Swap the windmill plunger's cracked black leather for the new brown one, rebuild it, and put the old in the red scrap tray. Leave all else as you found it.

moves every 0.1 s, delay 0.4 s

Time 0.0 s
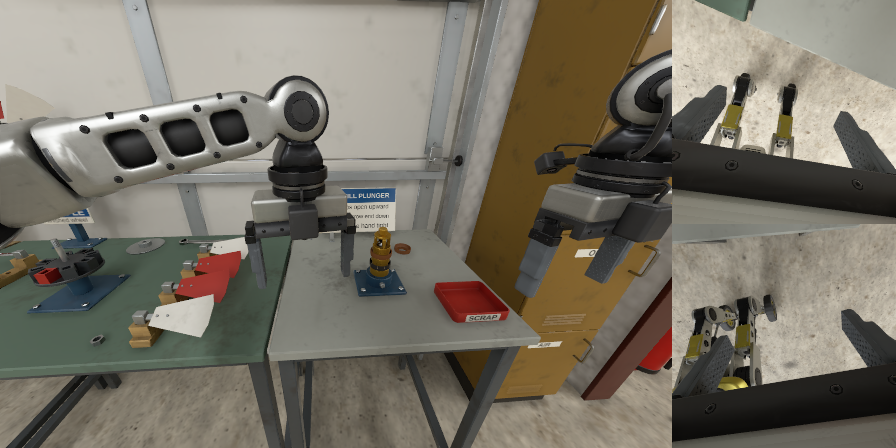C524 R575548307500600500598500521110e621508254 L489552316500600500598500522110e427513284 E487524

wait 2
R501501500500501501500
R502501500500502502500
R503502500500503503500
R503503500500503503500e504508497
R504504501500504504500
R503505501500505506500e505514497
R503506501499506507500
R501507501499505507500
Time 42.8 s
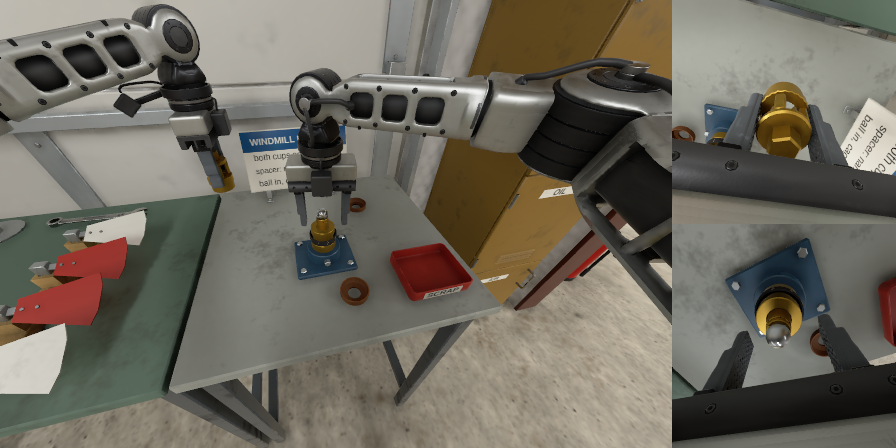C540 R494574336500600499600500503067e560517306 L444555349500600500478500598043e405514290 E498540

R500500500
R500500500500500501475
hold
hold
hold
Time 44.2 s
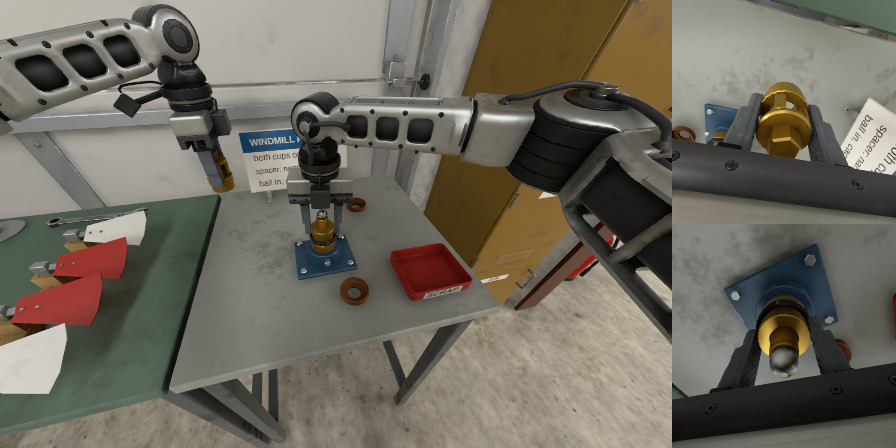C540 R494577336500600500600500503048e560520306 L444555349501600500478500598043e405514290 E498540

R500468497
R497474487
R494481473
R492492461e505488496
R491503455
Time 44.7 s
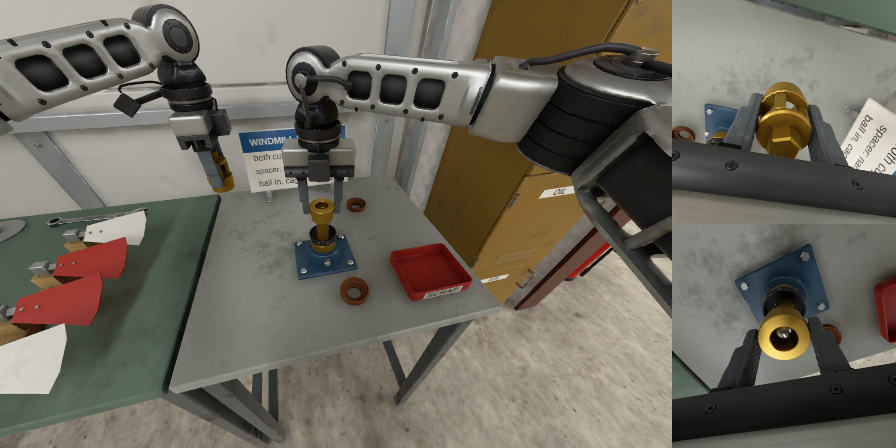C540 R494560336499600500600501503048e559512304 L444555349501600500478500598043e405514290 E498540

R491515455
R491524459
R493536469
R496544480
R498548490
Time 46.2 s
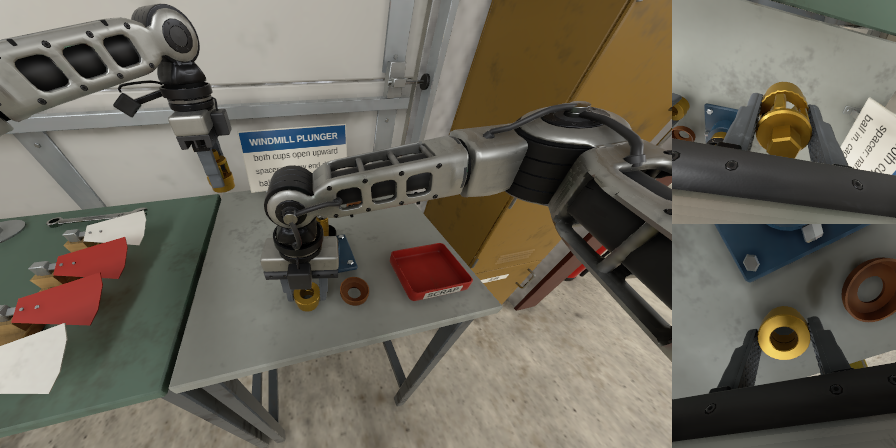C540 R487593307500600500600500503048e559525307 L444555349501600500478500598043e405514290 E498540

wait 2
R501487501
R501474504500500500503
R503463512e504478497
R505461521
R507467533
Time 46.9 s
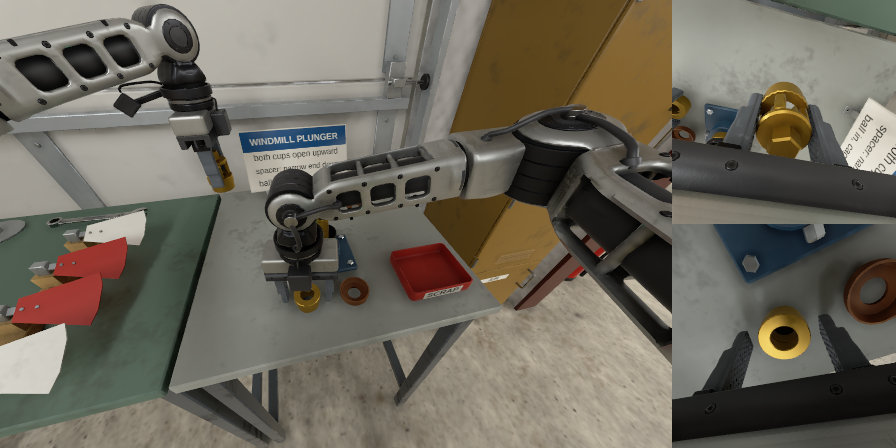C540 R487593307500600500600500503068e559524307 L444555349501600500478500598043e405514290 E498540

R509478541
R510489546
R510497545
R508507534
R505515521
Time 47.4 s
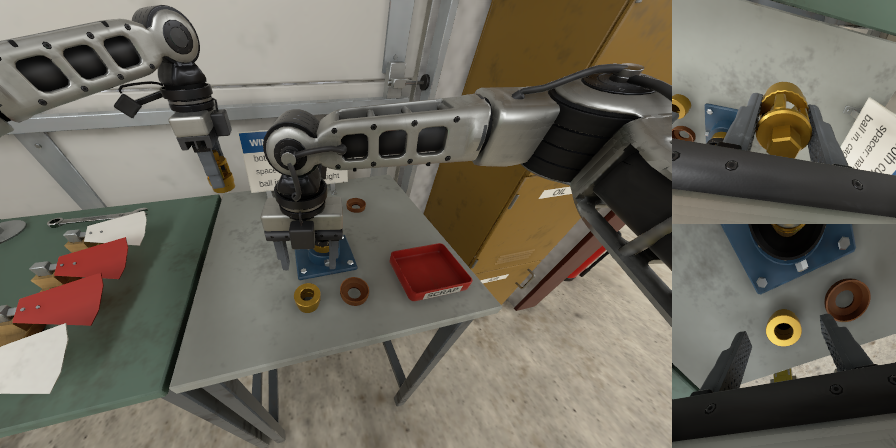C540 R490575321500600500600501503071e561516305 L444555349500600500478500598043e405514290 E498540

R502520510
R500518503
R500512500
hold
hold
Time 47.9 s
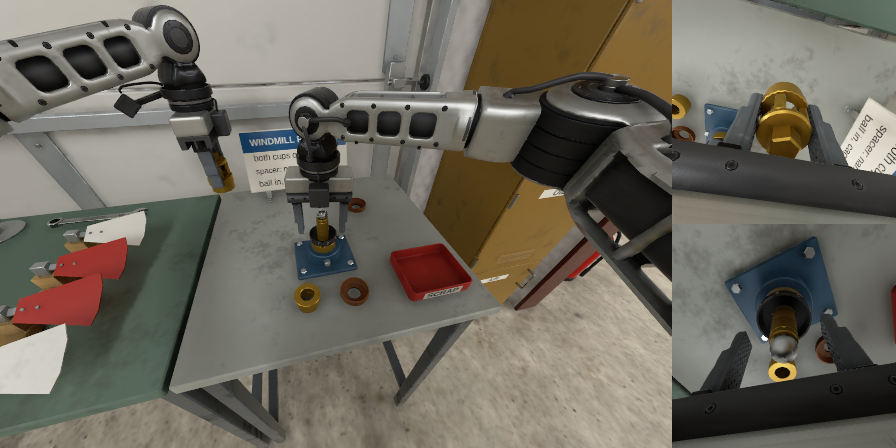C540 R494579336500600499600500503071e560520306 L444555349500600500478500598043e405514290 E498540

R500499500500500500480
hold
hold
R500500499
hold
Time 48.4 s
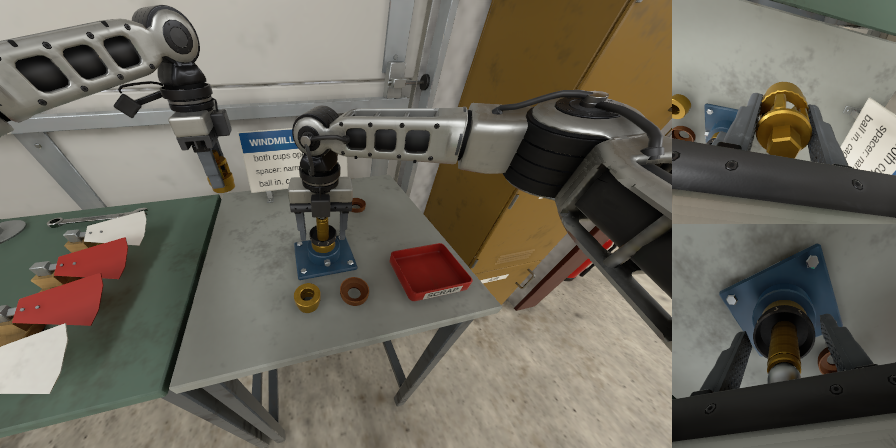C540 R494582336500600500600500503069e560522306 L444555349501600500478500598043e405514290 E498540

hold
hold
R500488500
R500475500
R500467500
R500467500
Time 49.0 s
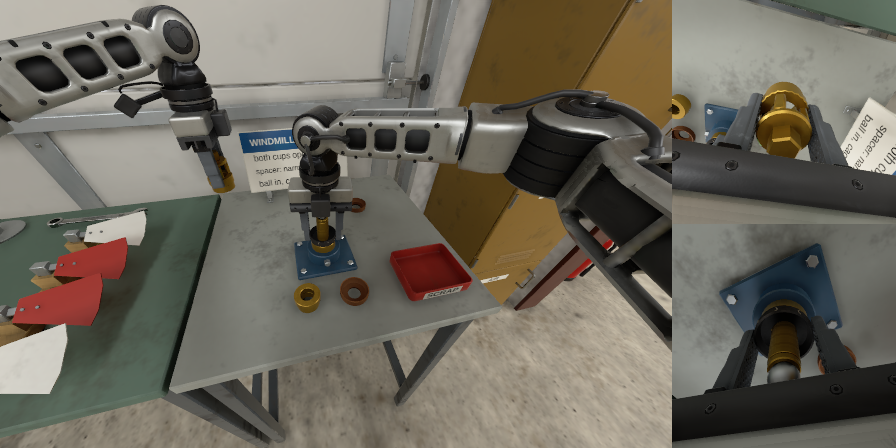C540 R494582336500600500600500503054e560522306 L444555349501600500478500598043e405514290 E498540

R500467500500500500505
R502468499
R514474496
R527481494
R539492491e538494493
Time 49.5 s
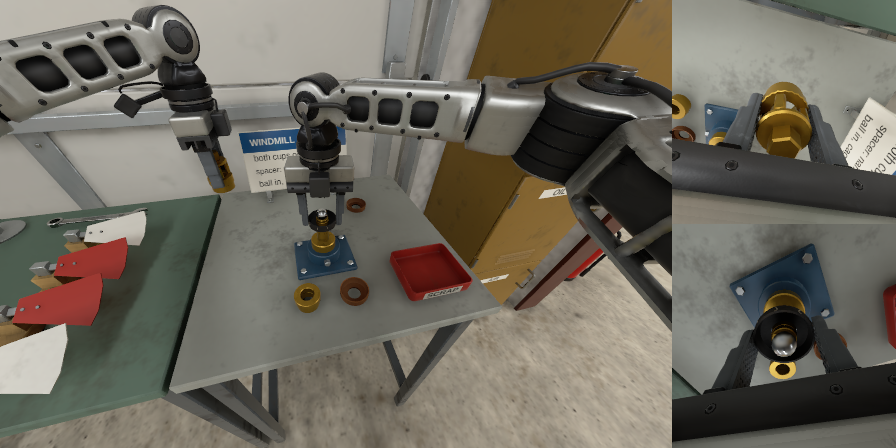C540 R494568336500600500600500503055e559515305 L444555349501600500478500598043e405514290 E498540

R546500489e545497490
R549505488
R549506488
R548510489
R547515489500500499500
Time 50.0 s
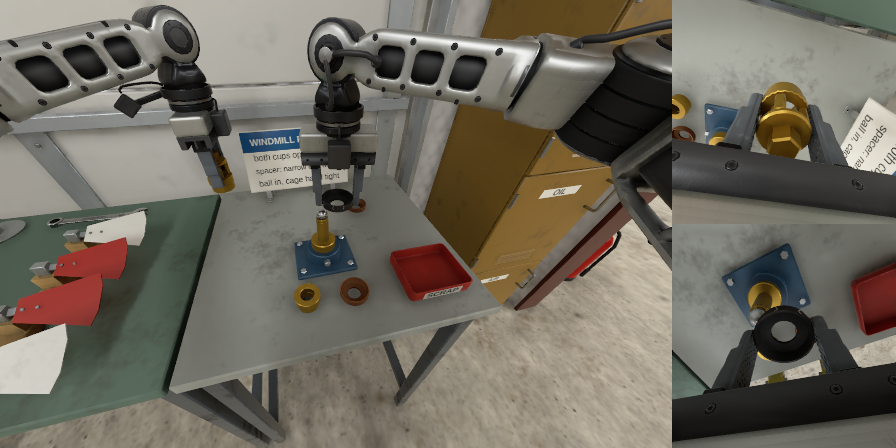C540 R506558333499600500600501503055e574510302 L444555349501600500478500598043e405514290 E498540

R545521489
R542526490
R537532491
R531535493e524514482
R523530495
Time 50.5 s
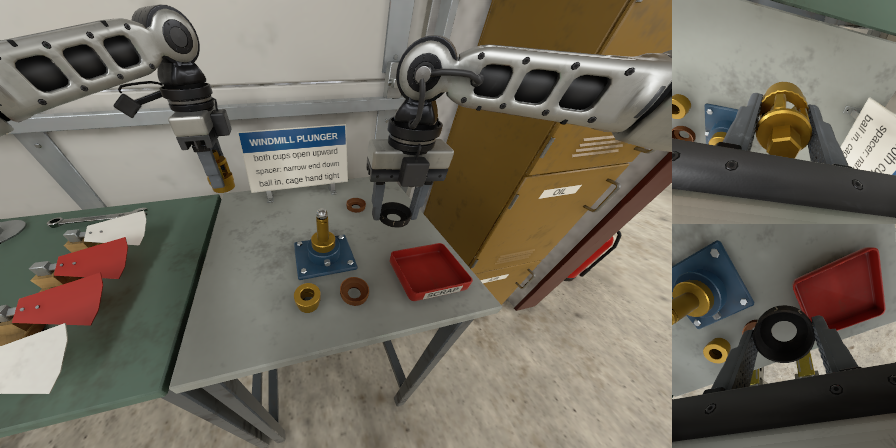C540 R532564327500600501600500503055e598515292 L444555349501600500478500598043e405514290 E498540

R515522496
R508512498
hold
hold
hold
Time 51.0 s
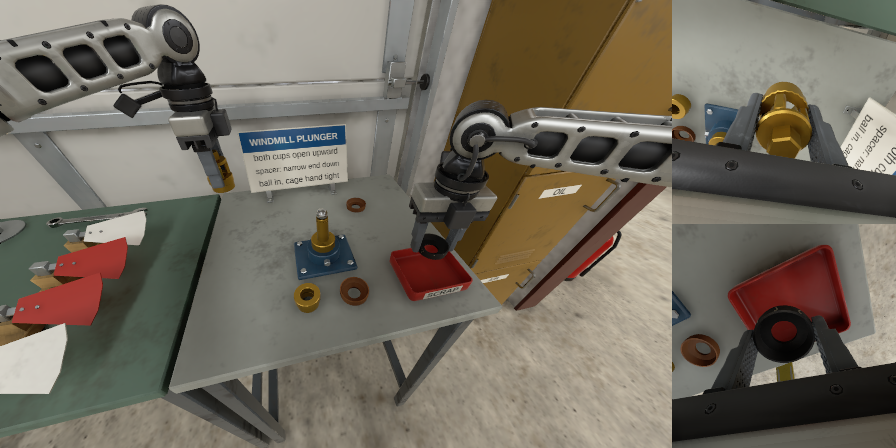C540 R548580323500600500600500503055e609523283 L444555349501600500478500598043e405514290 E498540

R499510501
R498521503
R499527503
R499525502
R500520500
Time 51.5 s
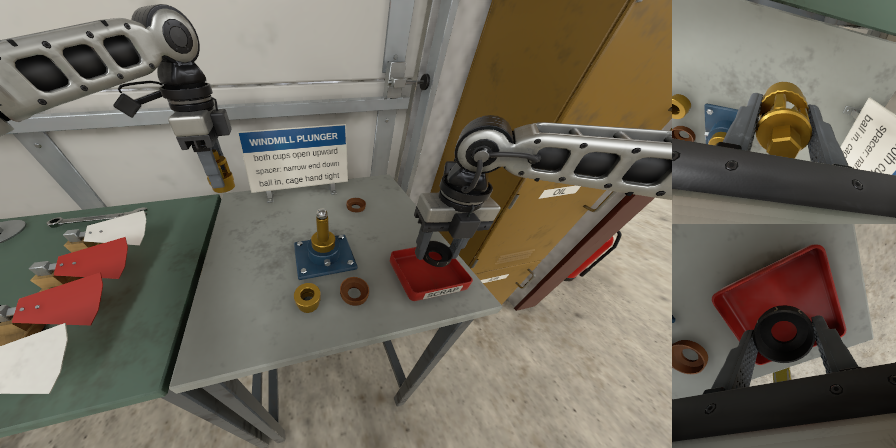C540 R549585323500600500600500503055e610524283 L444555349501600500478500598043e405514290 E498540

R500514499
R500507500
R500502500500500500515
hold
hold
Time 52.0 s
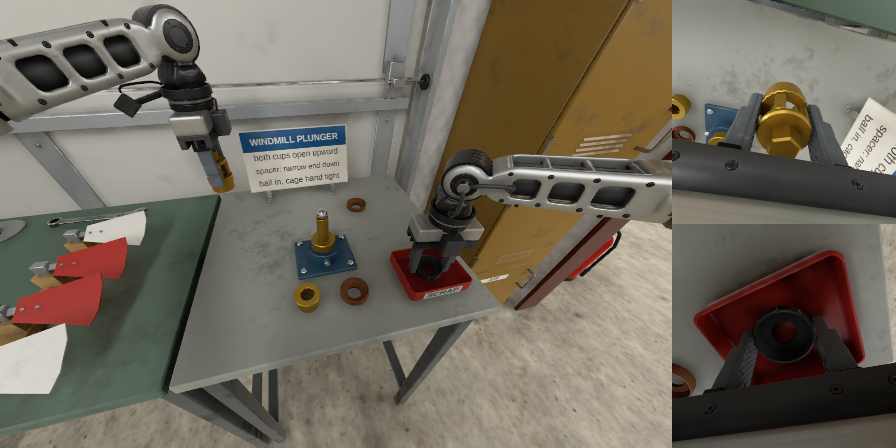C540 R549596324500600500600500503055e609529285 L444555349501600500478500598043e405514290 E498540

hold
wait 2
R500485500
R499471501
R495462509502500500500
R489463520503500500500e487482510
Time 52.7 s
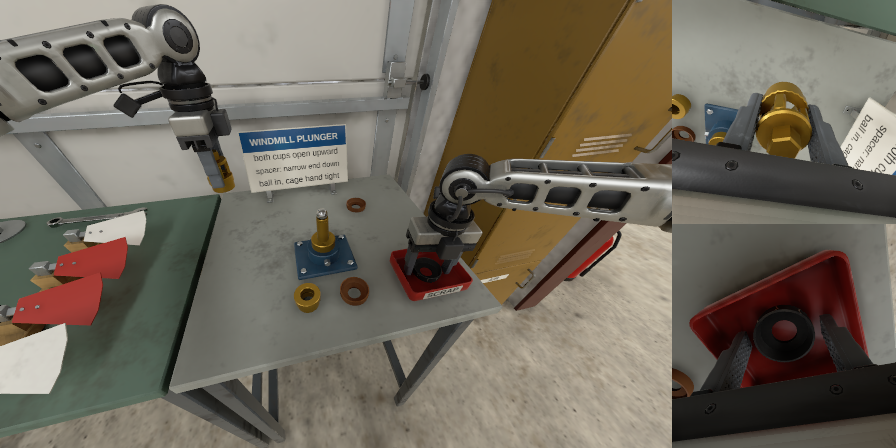C540 R549596324500600500600500503070e609529285 L444555349501600500478500598043e405514290 E498540

R482476534505500500500
R476491544507500500503
R473500549508500500500
R473501550509500501500
R473501550509499501500
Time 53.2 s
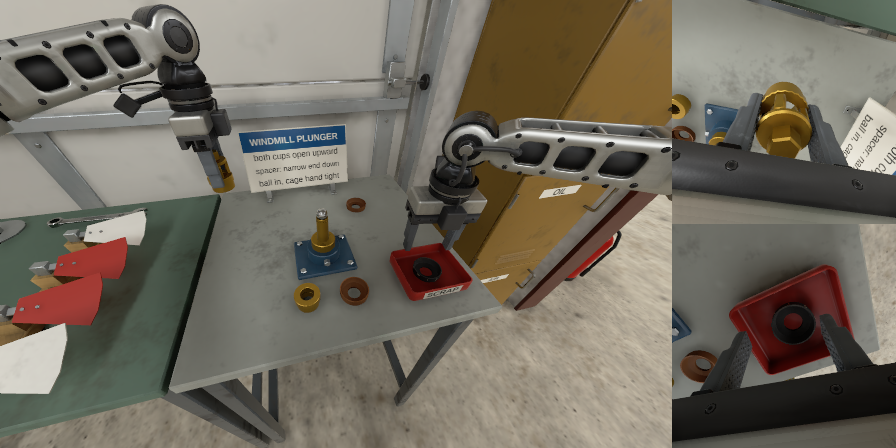C540 R545579332500600505600500503070e604522289 L444555349500600500478500598043e405514290 E498540

R473501550509500501500
R473501550509500500500
R474501550509500500500
R473501550509500500503
R475501548509500501500
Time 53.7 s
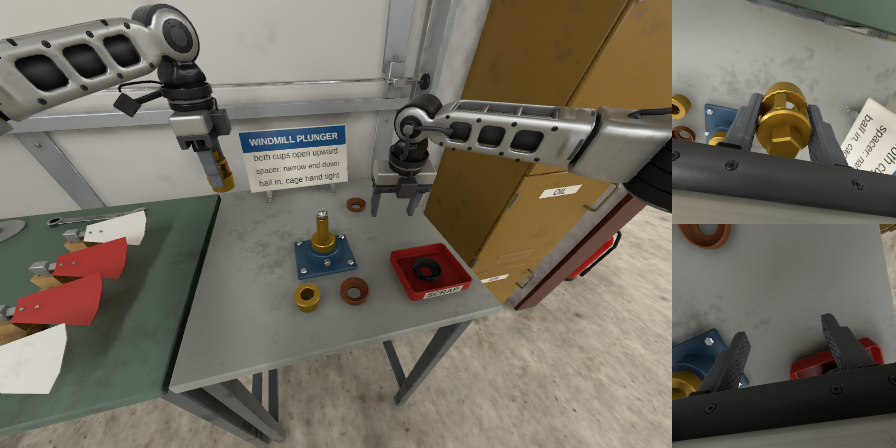C540 R531579358499598519600500503073e585523300 L444555349500600500478500598043e405514290 E498540

R479501538508500500500
R486500528506500500500
R493500515
R498501505
hold
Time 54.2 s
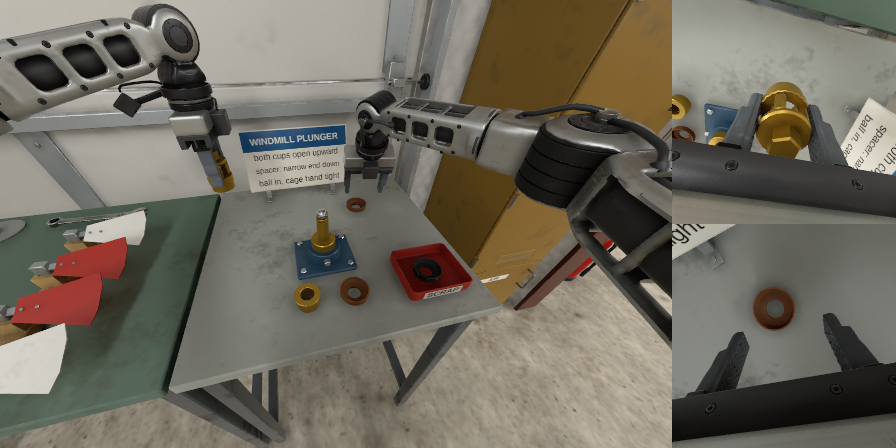C540 R517580384499594533600500503076e561526307 L444555349500600500478500598043e405514290 E498540

hold
R501512499
R501524499500500500497
R501529499
R501527500
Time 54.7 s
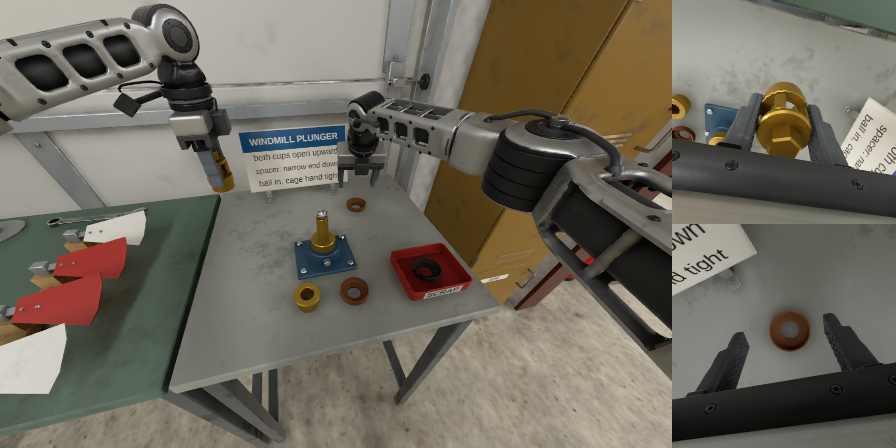C540 R516580386499594535600500503076e556527307 L444555349501600500478500598043e405514290 E498540

R500523499500500500497
R500519499
R500511500500500500497
R500504500
R500500500500500500497
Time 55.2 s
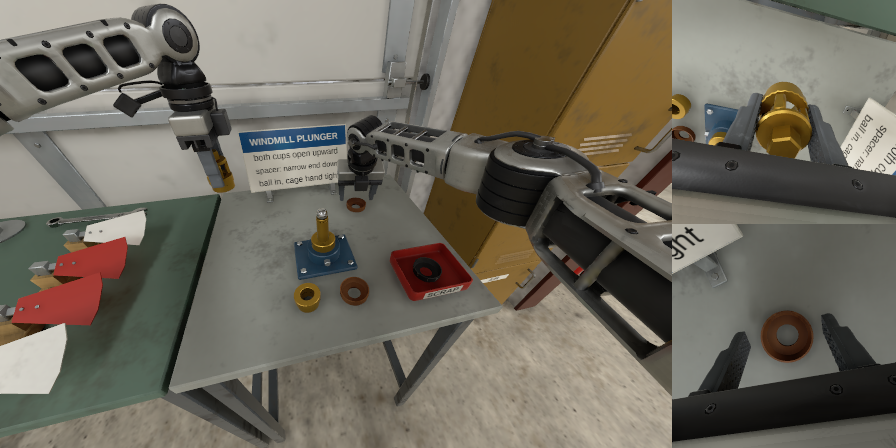C540 R516593386499594535600500503070e556534307 L444555349501600500478500598043e405514290 E498540

hold
R500499500500500500497
hold
R500499500500500500497
hold
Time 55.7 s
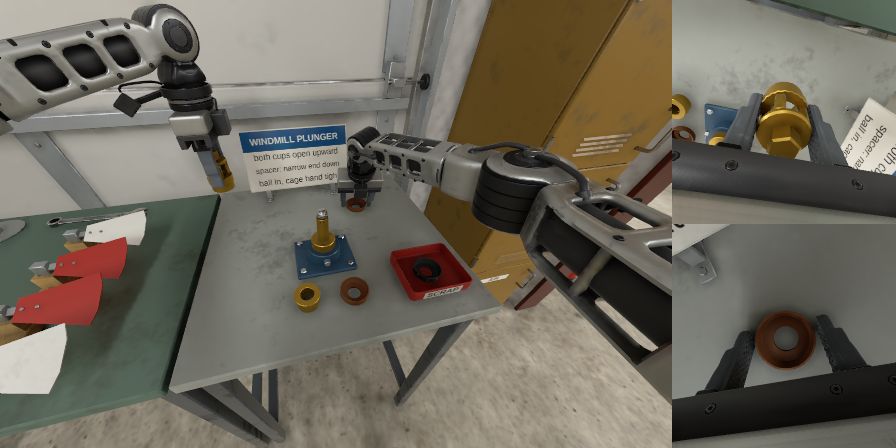C540 R516596386499594534600500503064e556535307 L444555349501600500478500598043e405514290 E498540

R500500499500500500497
hold
R500500500500500500497
hold
hold
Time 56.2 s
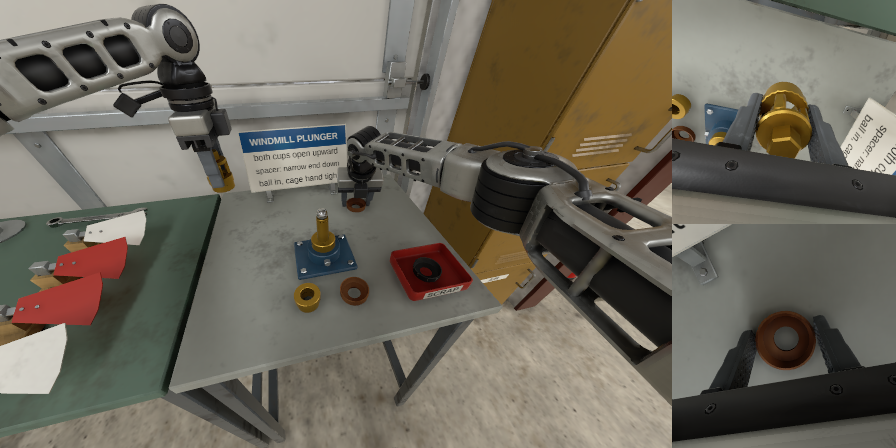C540 R516596386499594534600500503056e556535307 L444555349501600500478500598043e405514290 E498540

hold
hold
R497487493
R493474485
R491460478500500500497 L500498499
R489455474
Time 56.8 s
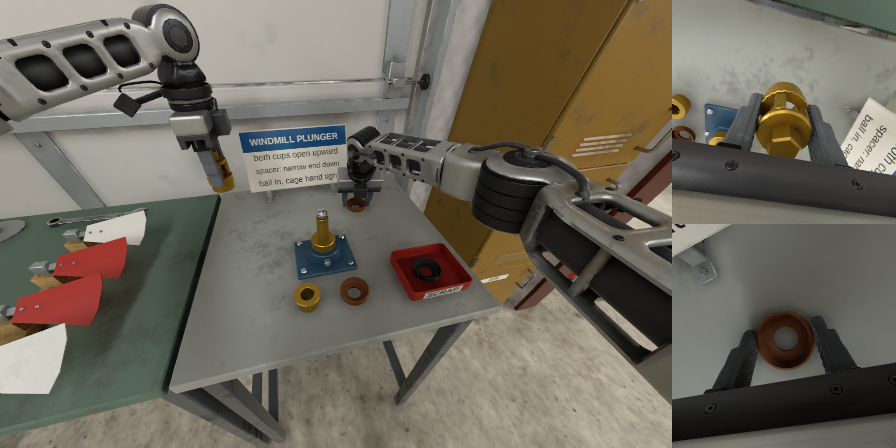C540 R516596386499594534600500503054e555535307 L444555349501600500478500598043e405514290 E498540

R488452472
R487454470e511471495
R485458466e507471495
R482464462
R480473456
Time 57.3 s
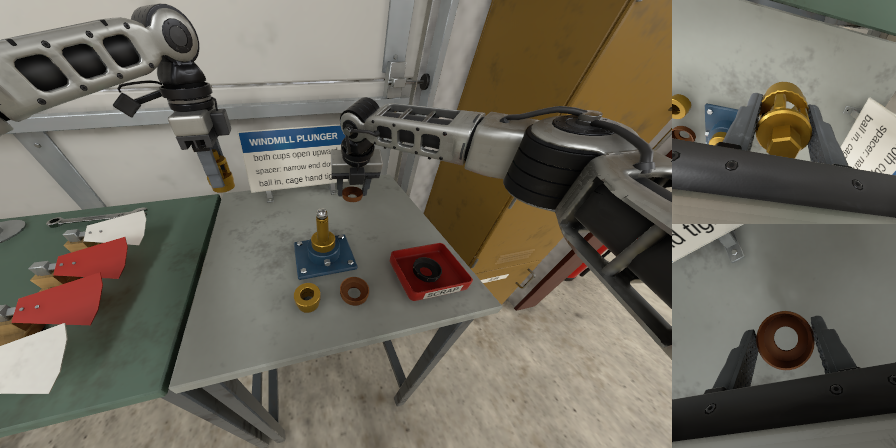C540 R511576375499594535600500503054e564523306 L444555349501600500478500598043e405514290 E498540

R479481453
R479489451
R479496453
R484505464
R490510479
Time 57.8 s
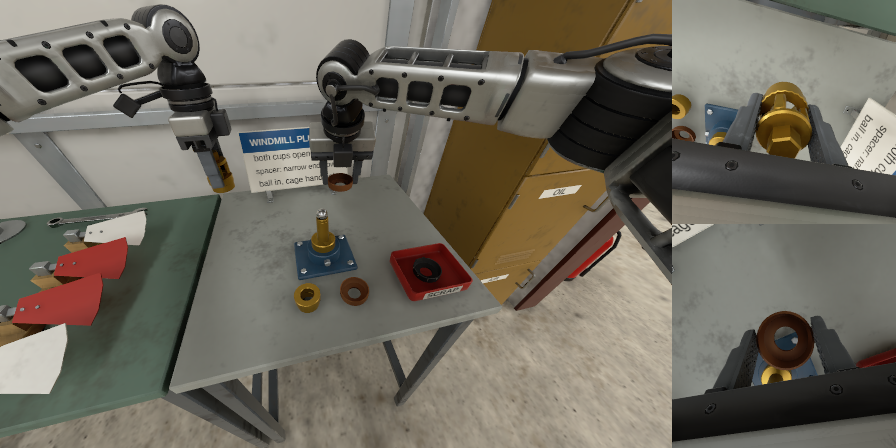C540 R501559354499594535600500503053e567511303 L444555349501600500478500598043e405514290 E498540

R496509491
hold
hold
hold
R500501500
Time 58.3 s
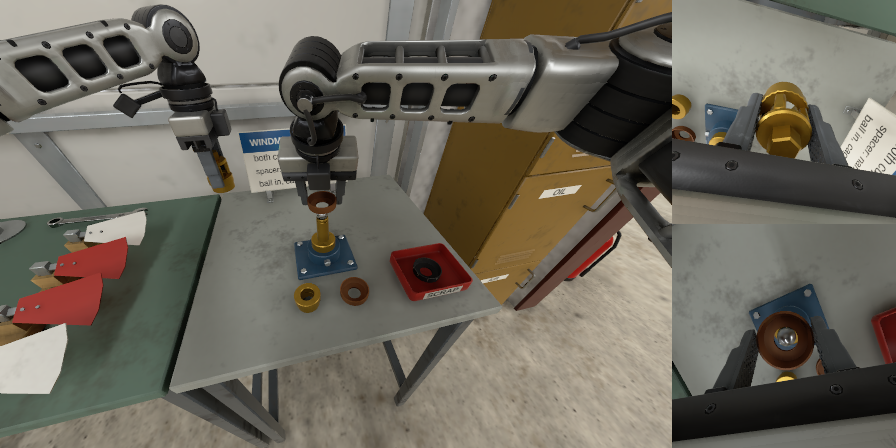C540 R494561338499594534600500503053e565509303 L444555349501600500478500598043e405514290 E498540

R500503500
R500505500
R500505500
R500505500
R500505500
R501506500
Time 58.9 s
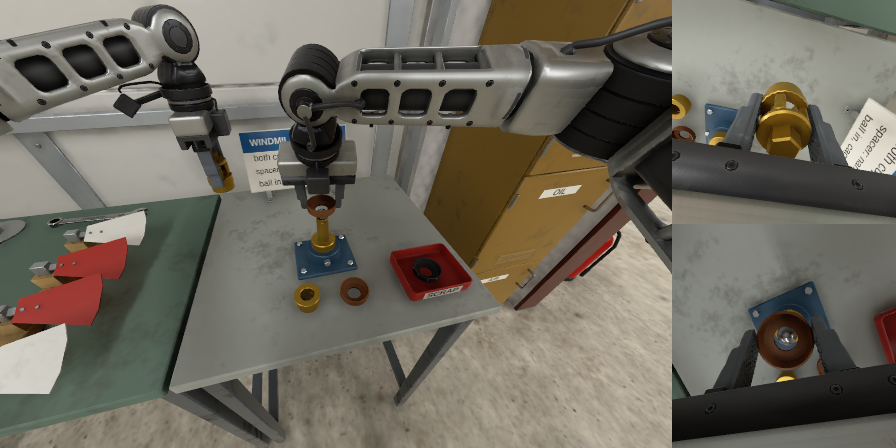C540 R494563338499594534600500503053e565510303 L444555349501600500478500598043e405514290 E498540

R501506499
R500505500
R500505500
R500505500
R500505500
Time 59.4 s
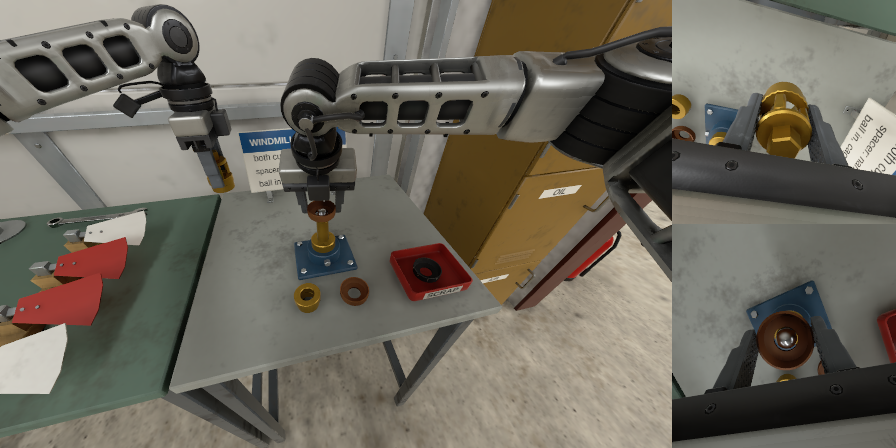C540 R494566338499594534600500503053e565512304 L444555349501600500478500598043e405514290 E498540

R500505500
R500506499
R500504499
hold
R500500500
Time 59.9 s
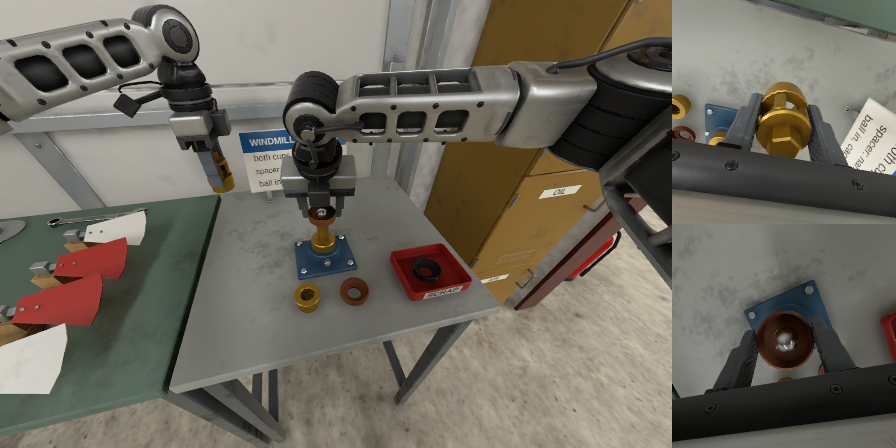C540 R494568338499594534600500503053e565513304 L444555349501600500478500598043e405514290 E498540

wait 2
R500508500
R500517500
R500522499
R500522499
R500518500
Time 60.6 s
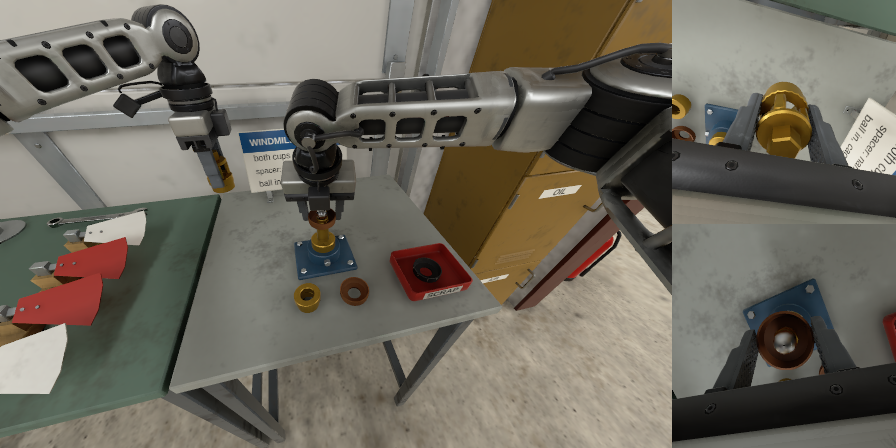C540 R494570338499594534600500503053e565514304 L444555349501600500478500598043e405514290 E498540

R500513500
hold
R500502499500500500517
hold
hold
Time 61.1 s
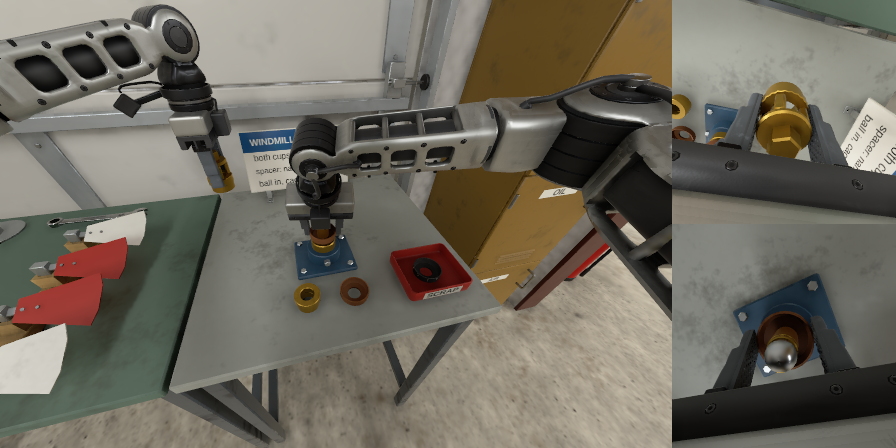C540 R494581338499594534600500503053e565519305 L444555349501600500478500598043e405514290 E498540

R500499500
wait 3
R500487497
R499476493498500500500
R497479483491500500500
R495491473484500500503
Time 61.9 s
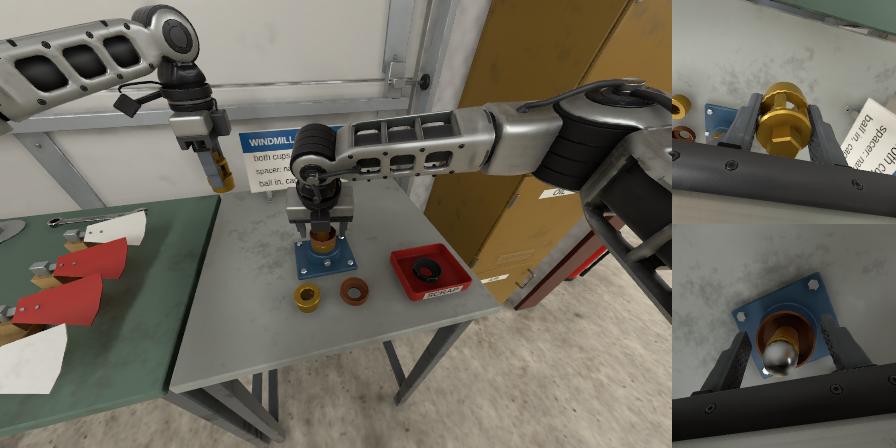C540 R494581338499594534600500503070e565519306 L444555349501600500478500598043e405514290 E498540

R494499467481500499500
R493502464482500499500
R492504460486500499500
R491507458490500500500e493503501
R492508462495500500500e496499500
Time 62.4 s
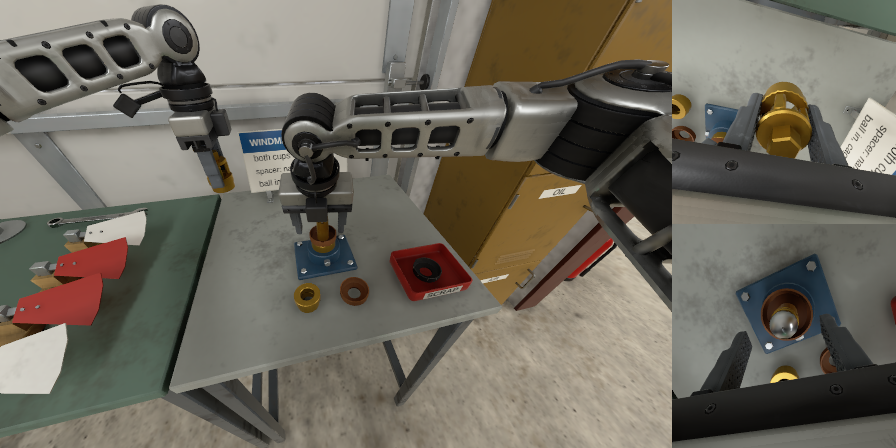C540 R492574328499599516600500503073e563517305 L444555349500600500478500598043e405514290 E498540

R495508471e496499500
R497505484e497500500
Re499501500
hold
hold
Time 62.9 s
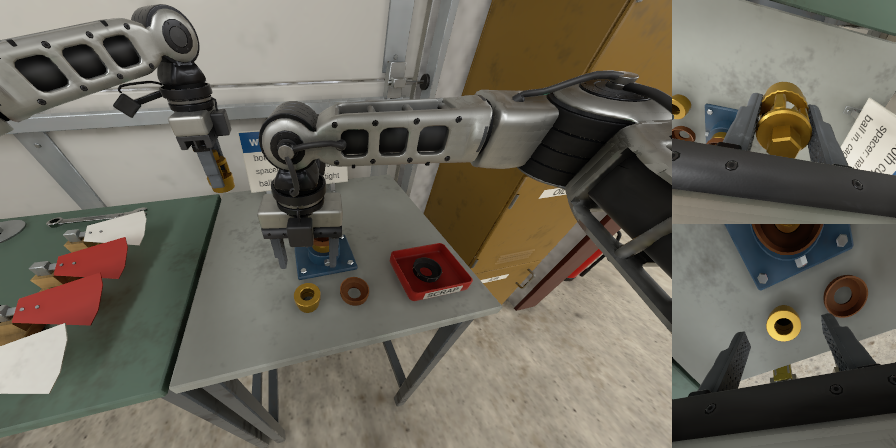C540 R488576310500600500600500503073e560518306 L444555349501600500478500598043e405514290 E498540

R500512500
R500524500
R500529499
R500527500500500500495
R500524500
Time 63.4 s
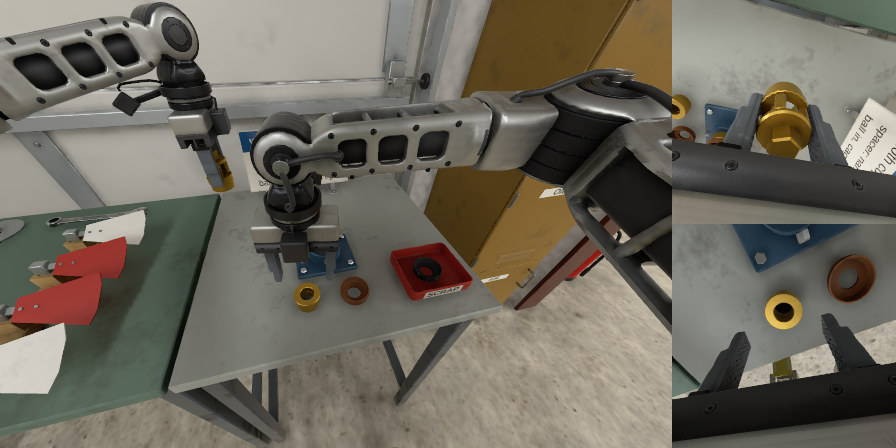C540 R488577307500600501600500503073e560518306 L444554349501600500478500598043e405514290 E498540

R500520500
R500512500
hold
hold
R500499500500500500474
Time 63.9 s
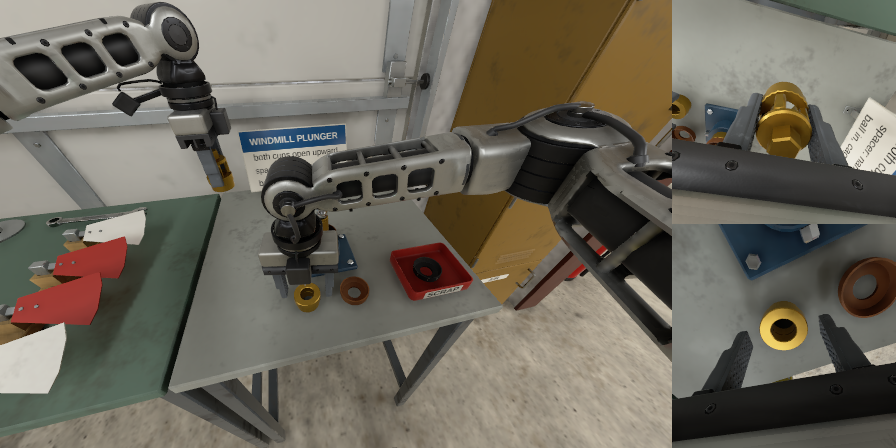C540 R487592307500600500600500503068e559526307 L444554349500600500478500598043e405514290 E498540

hold
hold
hold
hold
R500500500500500500494
